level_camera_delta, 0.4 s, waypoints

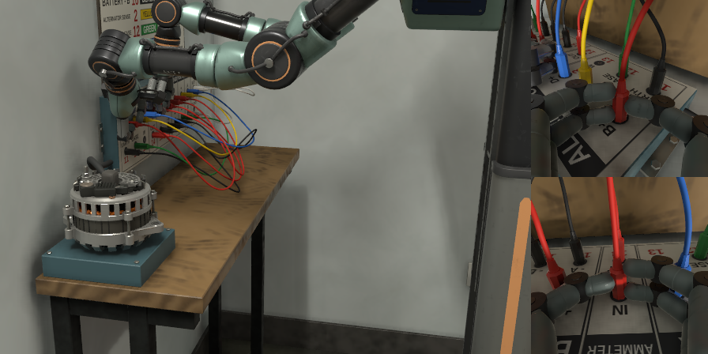R -244 310 1490, -14 99 3, -21 0 -98, 6, tips 0 -13 129, 12 11 131, -12 11 130. L -276 308 1344, -1 71 70, -16 69 -70, 6, tips 0 13 128, 12 -11 130, -12 -11 130. Base. Camera 501, 0 30 95, 100 -1 0

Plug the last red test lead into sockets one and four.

R501500500500500500504t500498500i500502500m500502500 L502500500500500500504t500502500i500498500m500498500 B500500500
